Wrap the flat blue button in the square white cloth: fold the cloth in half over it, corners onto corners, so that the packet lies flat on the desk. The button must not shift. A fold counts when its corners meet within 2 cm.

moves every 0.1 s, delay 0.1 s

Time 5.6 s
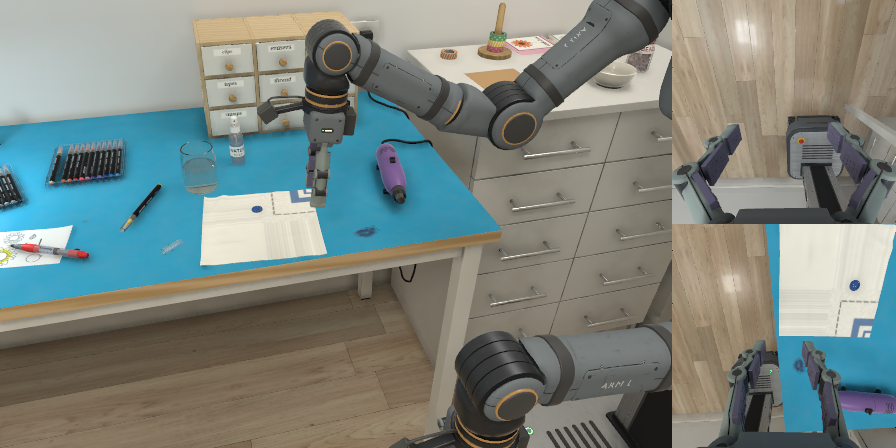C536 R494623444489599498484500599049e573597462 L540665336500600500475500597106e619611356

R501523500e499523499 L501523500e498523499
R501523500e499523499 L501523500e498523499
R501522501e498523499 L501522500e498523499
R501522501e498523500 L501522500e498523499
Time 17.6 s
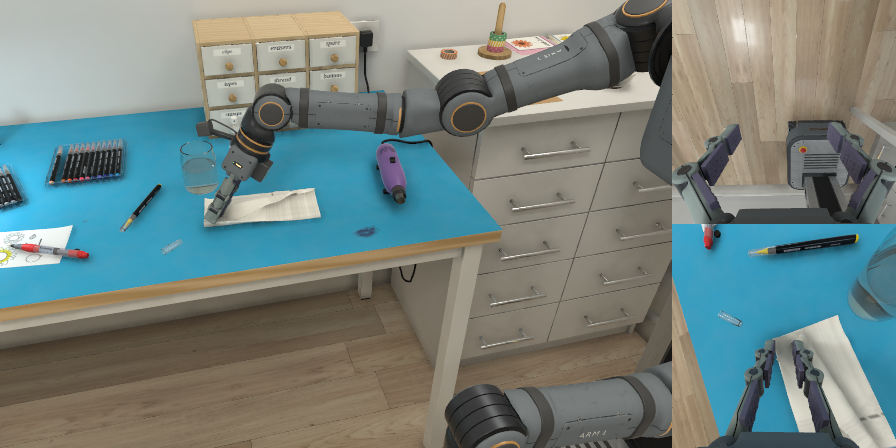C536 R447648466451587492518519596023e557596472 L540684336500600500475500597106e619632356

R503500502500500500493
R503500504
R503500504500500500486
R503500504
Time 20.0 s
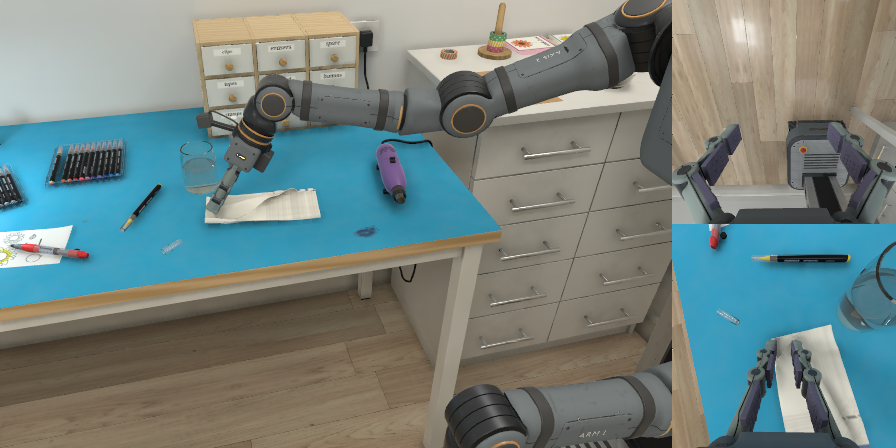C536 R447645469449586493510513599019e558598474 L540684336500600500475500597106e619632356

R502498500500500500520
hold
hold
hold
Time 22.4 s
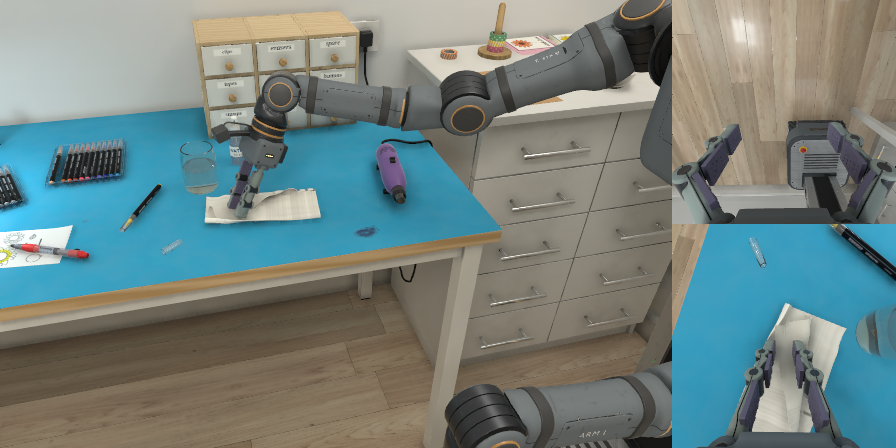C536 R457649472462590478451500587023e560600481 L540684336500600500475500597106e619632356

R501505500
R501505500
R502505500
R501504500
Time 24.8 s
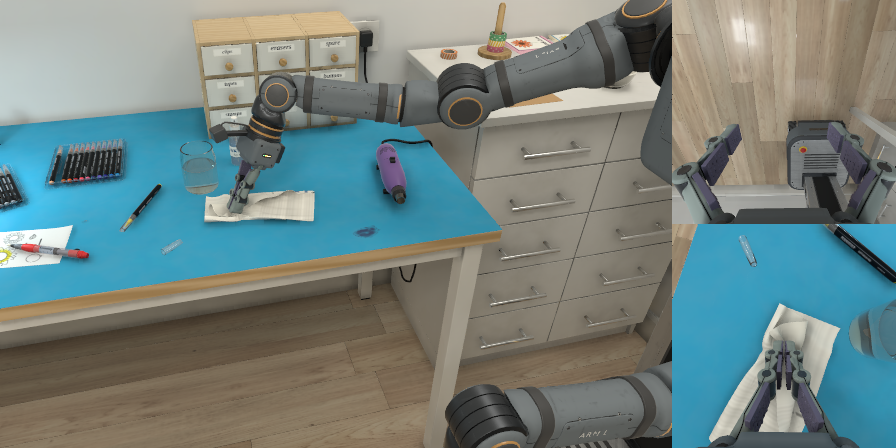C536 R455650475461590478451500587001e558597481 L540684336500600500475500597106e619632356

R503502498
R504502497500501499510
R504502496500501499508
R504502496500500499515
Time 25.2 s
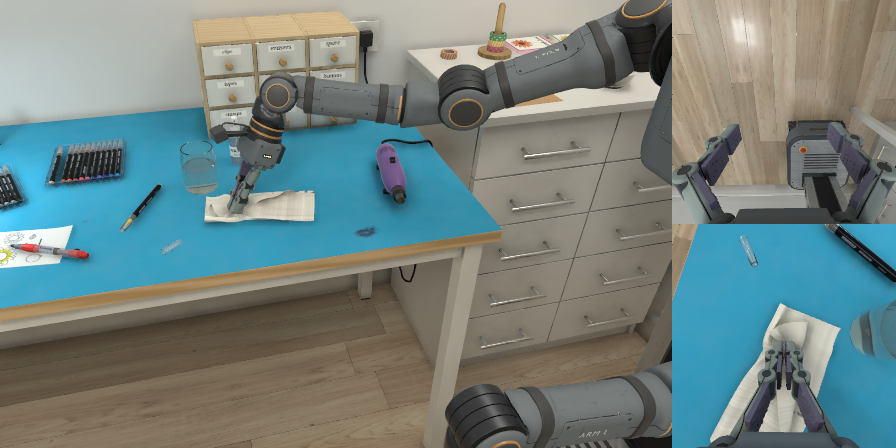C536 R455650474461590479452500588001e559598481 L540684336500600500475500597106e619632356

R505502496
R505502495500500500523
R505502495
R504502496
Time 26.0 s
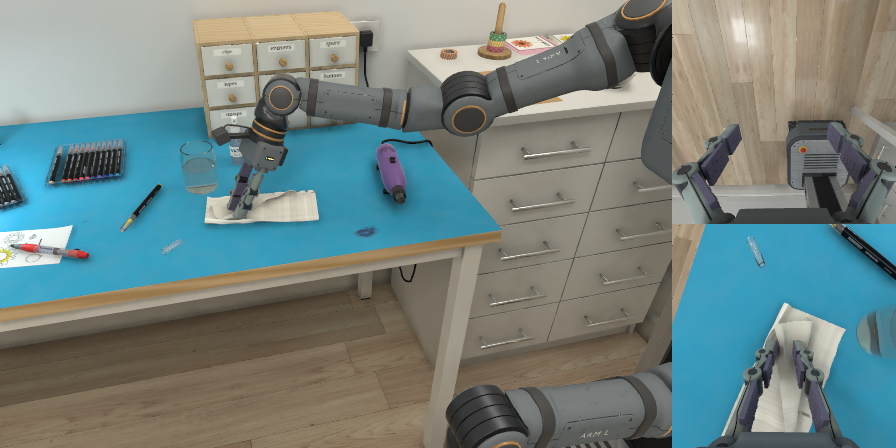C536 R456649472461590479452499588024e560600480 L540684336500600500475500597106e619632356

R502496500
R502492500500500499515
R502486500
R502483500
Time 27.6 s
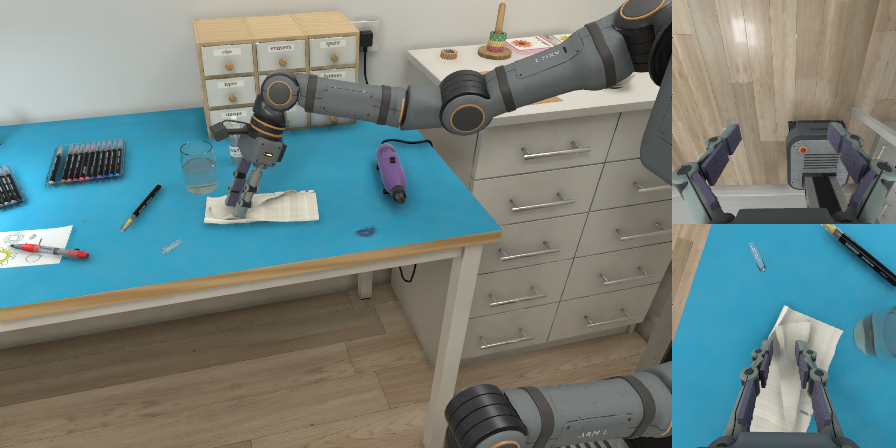C536 R456648472461590479452500588024e560600480 L540684336500600500475500597106e619632356

hold
hold
R502498500500499500492
R501498501
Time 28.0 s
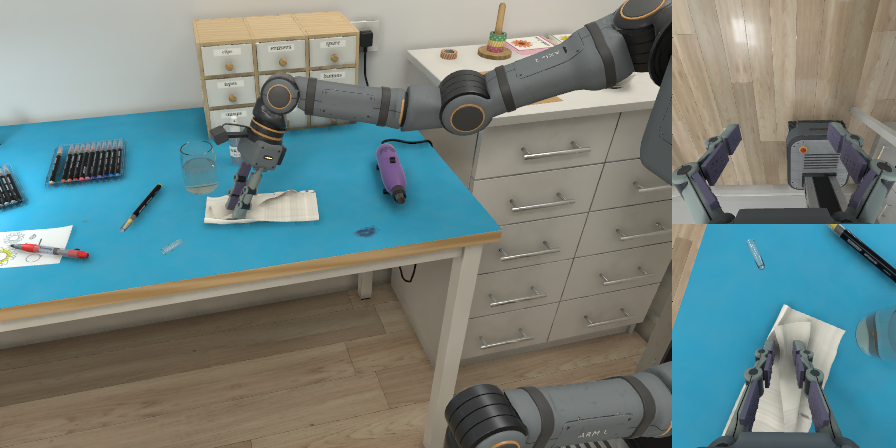C536 R456649472461590479452500588023e560600480 L540684336500600500475500597106e619632356

hold
hold
hold
R502498500500500500493
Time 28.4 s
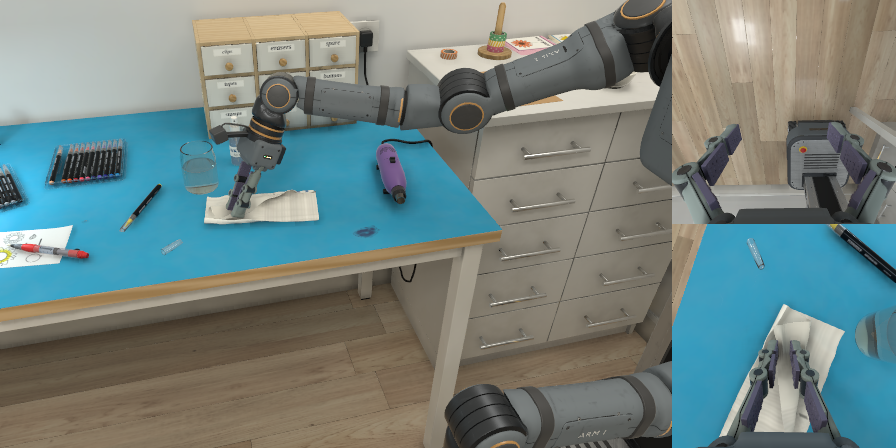C536 R456649472462590478451500587015e559599480 L540684336500600500475500597106e619632356

hold
hold
R501499500
R501498500500501500493
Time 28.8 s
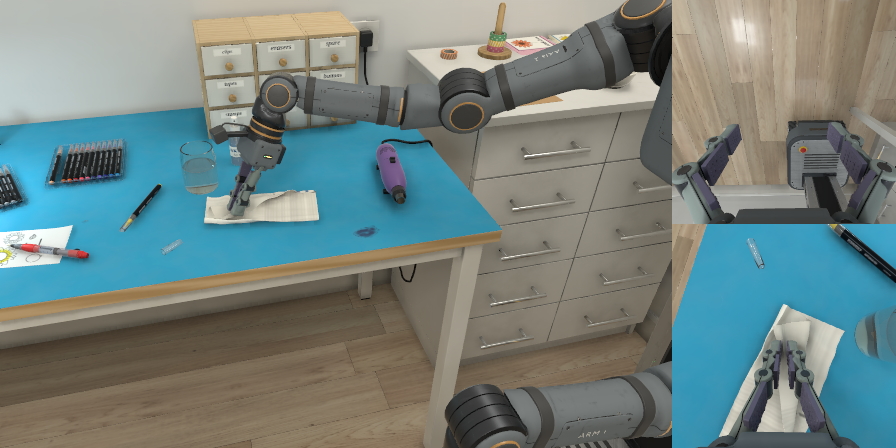C536 R456649472462590478451500587007e559599480 L540684336500600500475500597106e619632356

R501498500
hold
R502499500
hold
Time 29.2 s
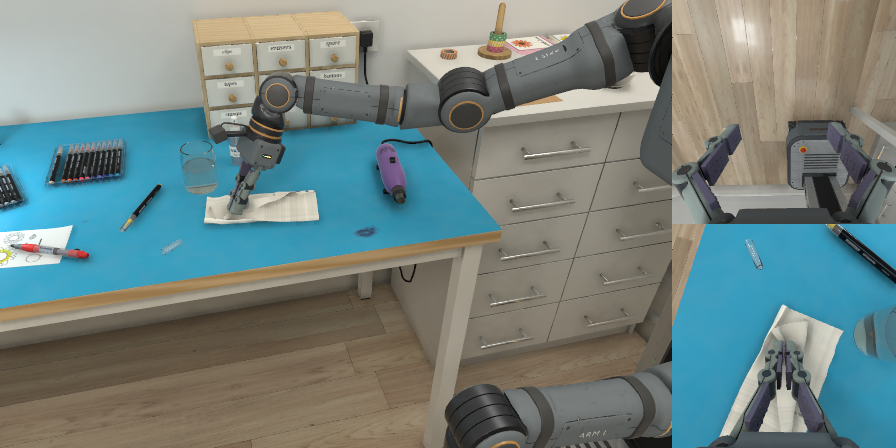C536 R455649473462590479452500588001e559598480 L540684336500600500475500597106e619632356

hold
hold
hold
R501493500500501501500
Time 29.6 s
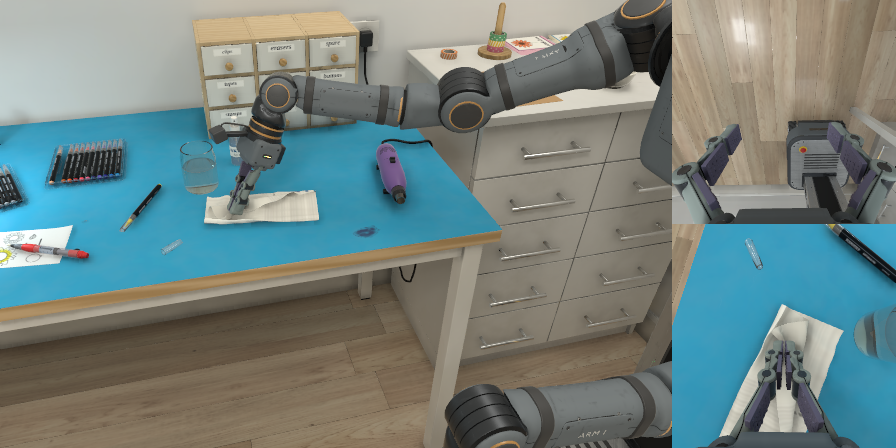C536 R455649473462590479452500588001e559598480 L540684336500600500475500597106e619632356

R501487501500502501500
R500484501500503501500
R500485502500503500500
R500489501
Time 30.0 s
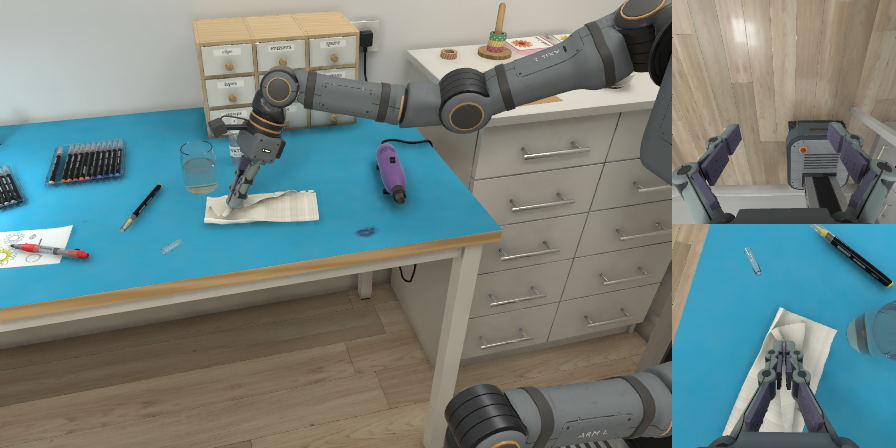C536 R455645473460589480454500589001e559599481 L540684336500600500475500597106e619632356

hold
hold
hold
hold
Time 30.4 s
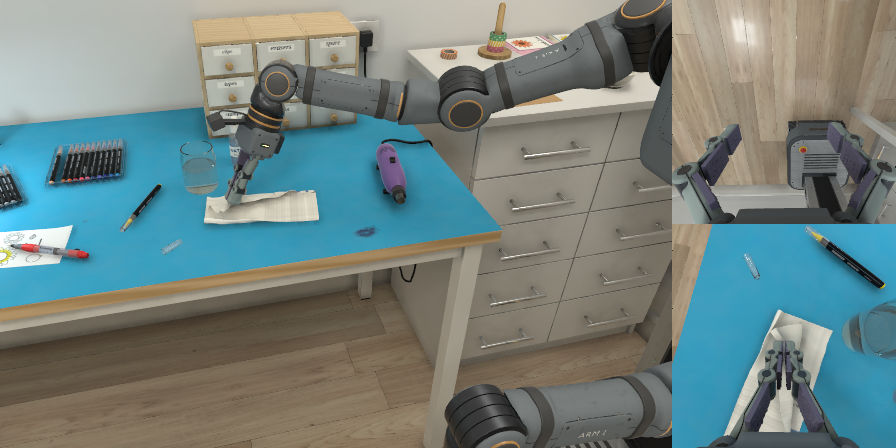C536 R455643473460590480455500589001e559598481 L540684336500600500475500597106e619632356

R501492502500503501500
R499485506499506501500
R496478513499511502500
R492478518500514502500
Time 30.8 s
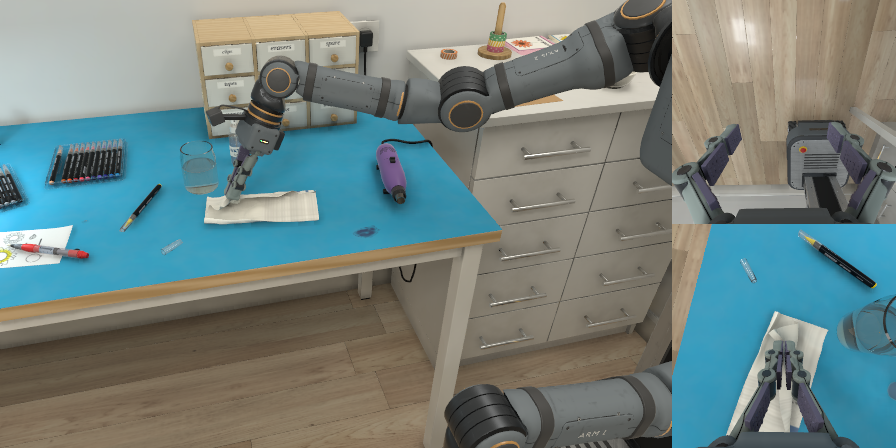C536 R454641475459589481459500591001e559598481 L540684336500600500475500597106e619632356

R490489522500516503500
R490502521500516503500
R492512516500513502500
R495514510500509502500
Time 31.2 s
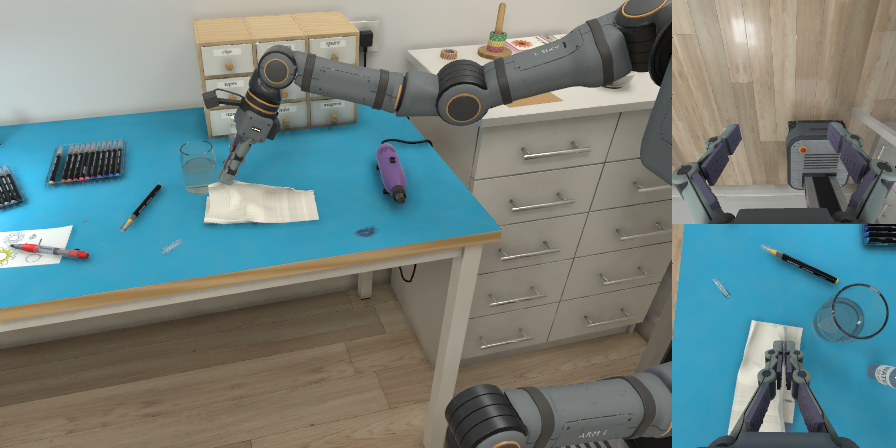C536 R450638482453588490477500597001e558596482 L540684336500600500475500597106e619632356

R499509504500505501500
R501504501
hold
hold
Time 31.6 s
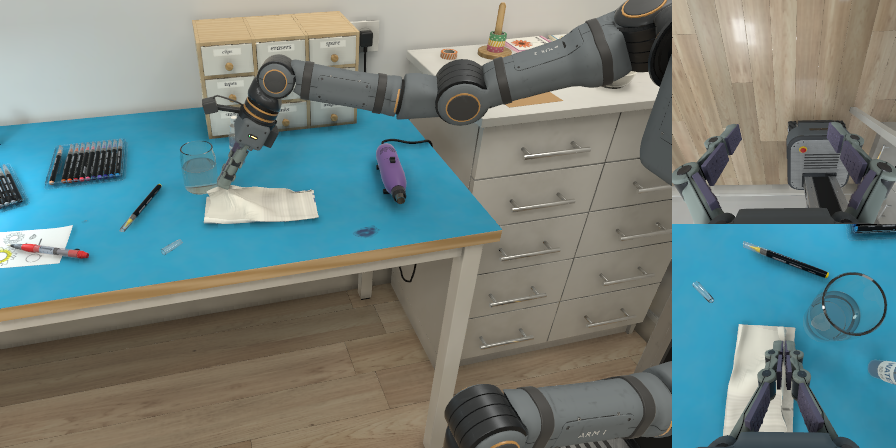C536 R449642484452587492484499599001e558596482 L540684336500600500475500597106e619632356

hold
hold
hold
hold
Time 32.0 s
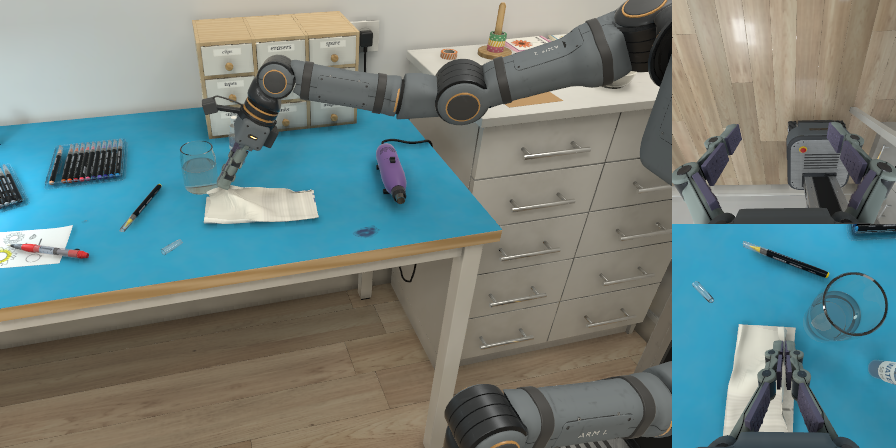C536 R449642484452587492483499599001e558595482 L540684336500600500475500597106e619632356

hold
R502498500
hold
hold
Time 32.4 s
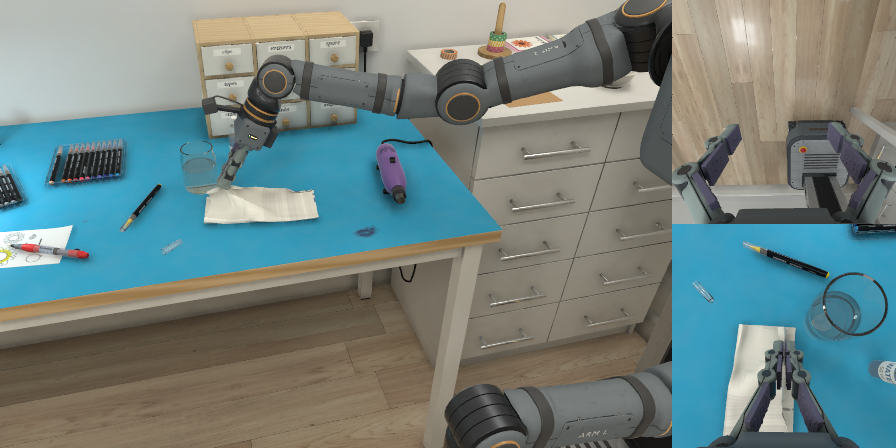C536 R449642484452587492483499599001e558595482 L540684336500600500475500597106e619632356

hold
hold
R502503502500501501500
R502507504500502501500
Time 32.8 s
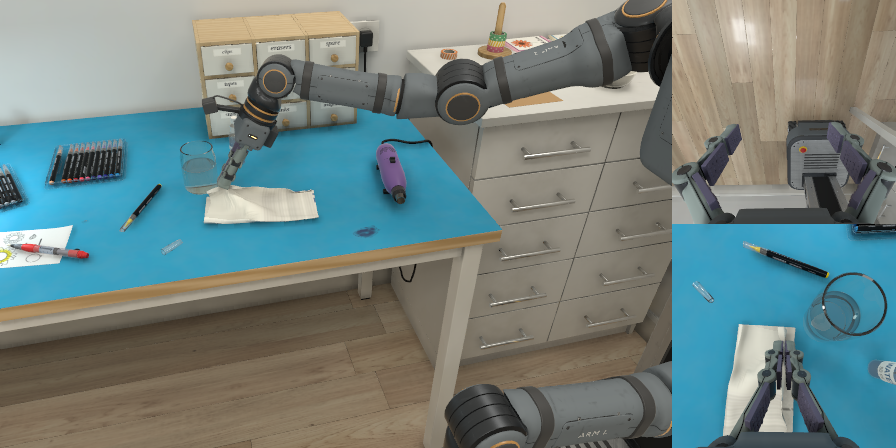C536 R449642484452587492483499599001e558595482 L540684336500600500475500597106e619632356

R502512506500503501500
R501512506500504501500
R501511504500504501500
R502508502
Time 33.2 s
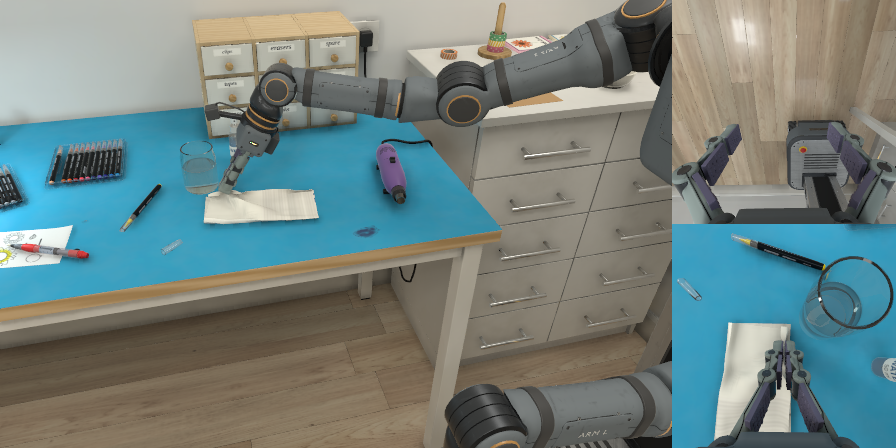C536 R449646486451587494487499599001e559597482 L540684336500600500475500597106e619632356

R502504500
hold
hold
hold
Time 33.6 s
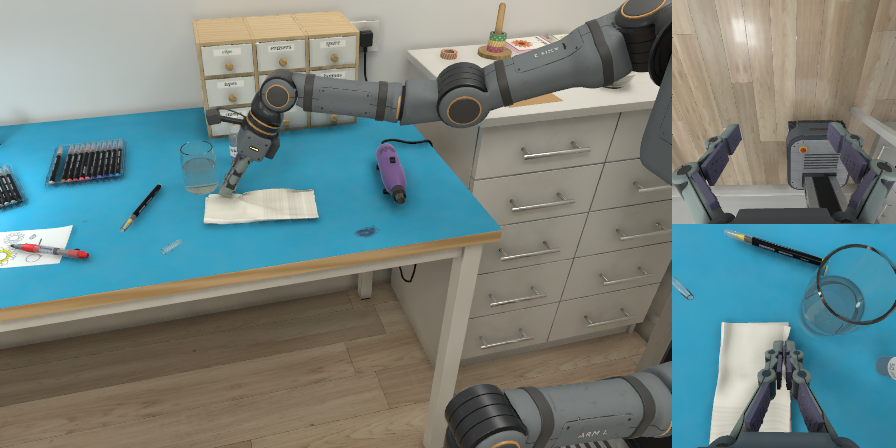C536 R449648487450587495489499599001e559597482 L540684336500600500475500597106e619632356

hold
R502499500499501500517
hold
R502498500
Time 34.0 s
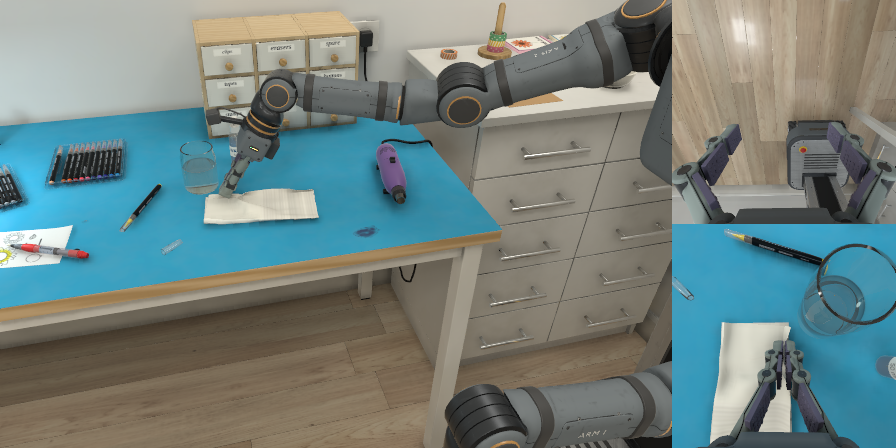C536 R449648487450587495489500599002e559597482 L540684336500600500475500597106e619632356

hold
hold
hold
R502497499
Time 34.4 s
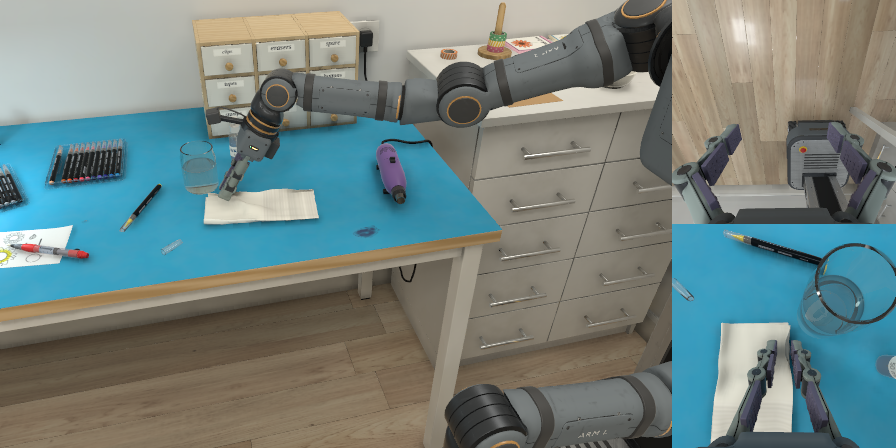C536 R449648487450587495489500599018e559597482 L540684336500600500475500597106e619632356

R502491499
R503483499
R505474499
R510469498501500500515
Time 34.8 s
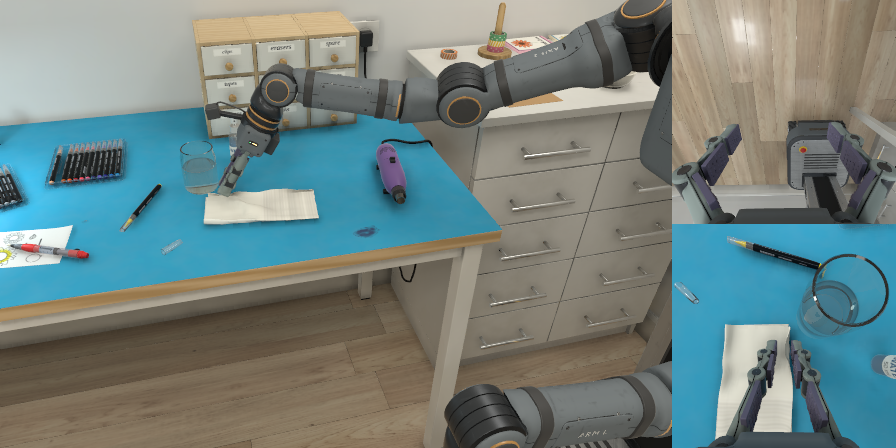C536 R449645487450587495490500599018e559597483 L540684336500600500475500597106e619632356

R517463495
R524460493500500500540
R531463492499500500540
R535471491500500500540
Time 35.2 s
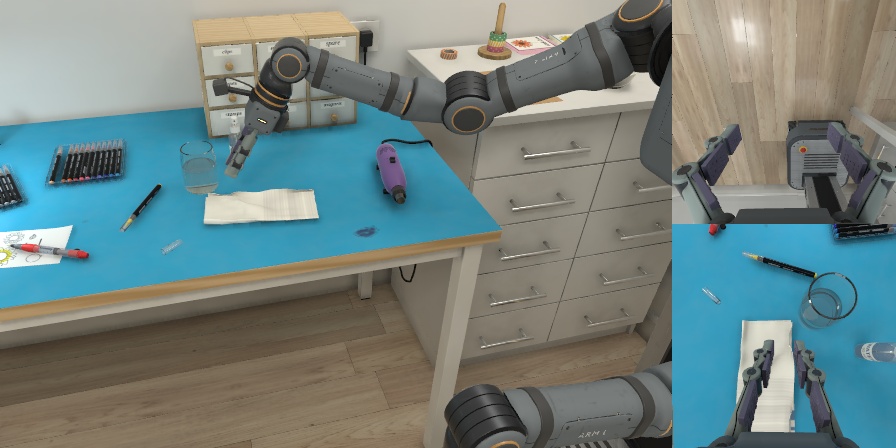C536 R455632485450586495490499599032e562602486 L540684336500600500475500597106e619632356

R531485491500499500540
R524495493500499499540
R514501496499500499540
hold
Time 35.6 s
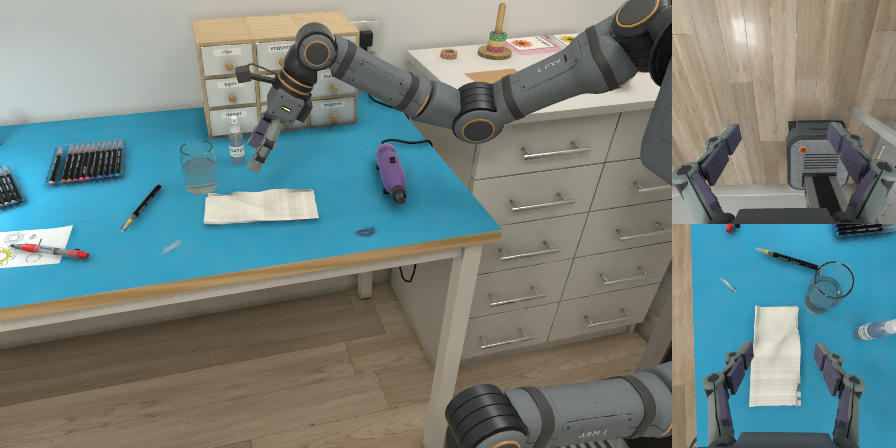C536 R465627482450586495489499599087e568609490 L540684336500600500475500597106e619632356

hold
hold
hold
hold
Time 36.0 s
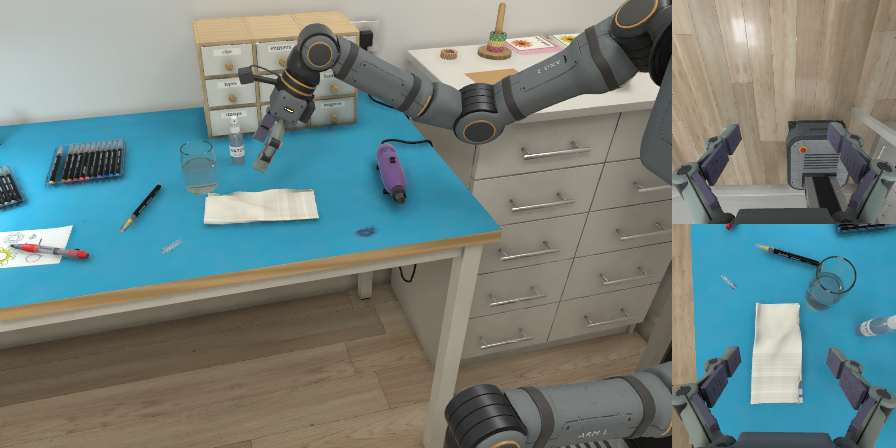C536 R466627482450587495490500599106e569610491 L540684336500600500475500597106e619632356

hold
R500498500
hold
hold
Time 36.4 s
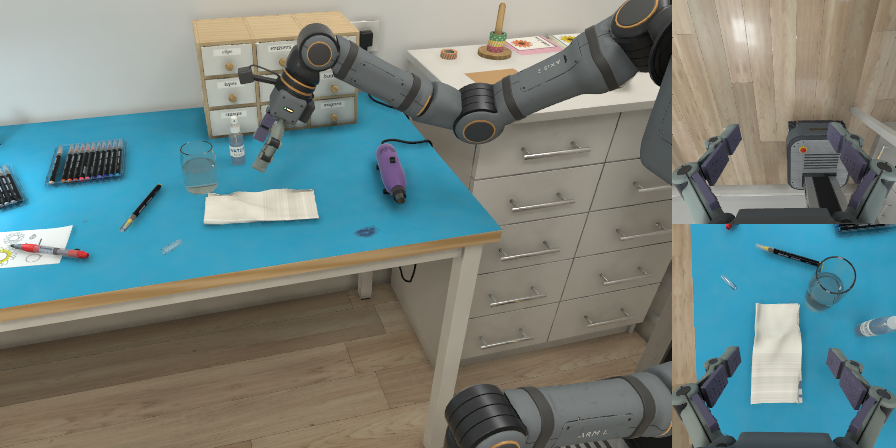C536 R466627482450587495490500599106e569610491 L540684336500600500475500597106e619632356

hold
hold
hold
hold
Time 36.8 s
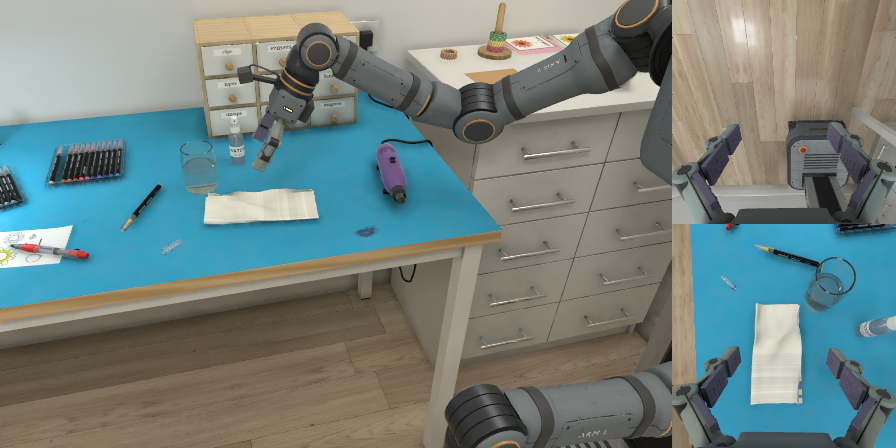C536 R466627482450587495490500599106e569609491 L540684336500600500475500597106e619632356

hold
hold
hold
hold
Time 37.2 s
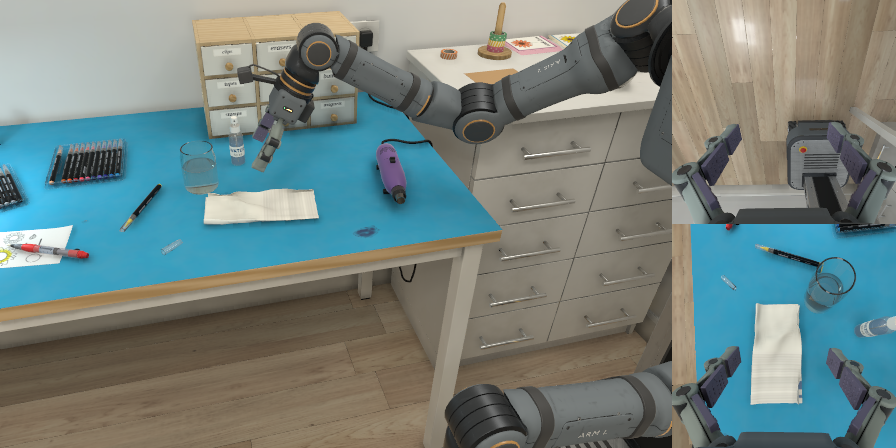C536 R466627482450587495490500599106e569609491 L540684336500600500475500597106e619632356

hold
hold
hold
hold
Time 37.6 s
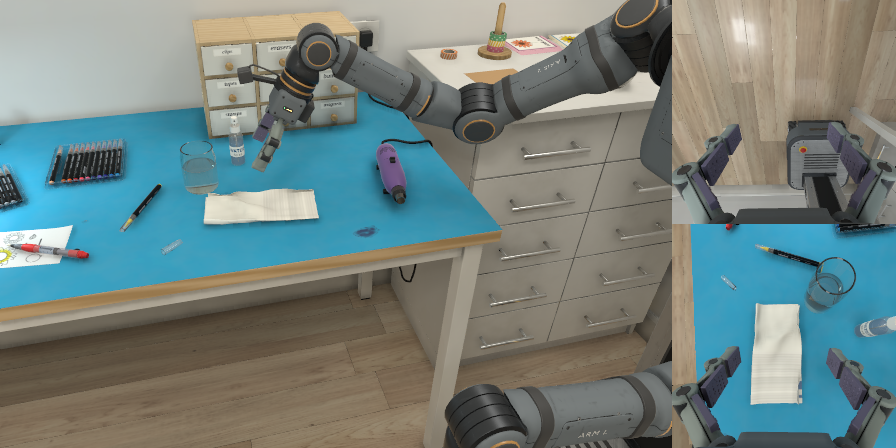C536 R466627482450587495490500599106e569609491 L540684336500600500475500597106e619632356

hold
hold
hold
hold
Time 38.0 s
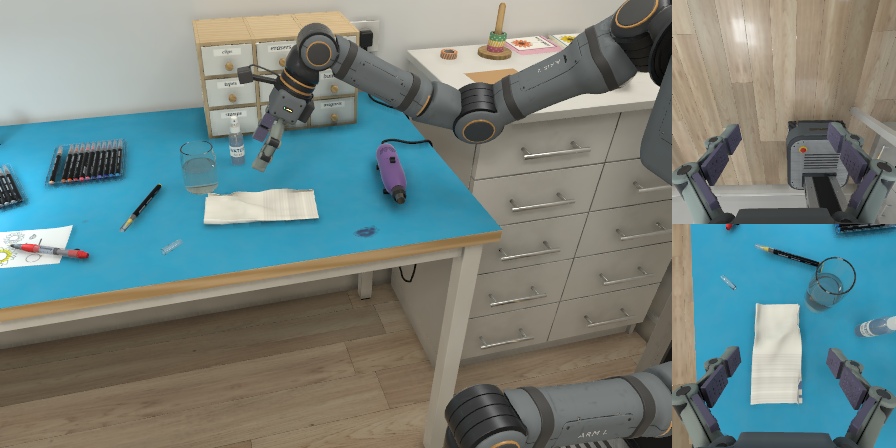C536 R466627482450587495490500599106e569609491 L540684336500600500475500597106e619632356

done
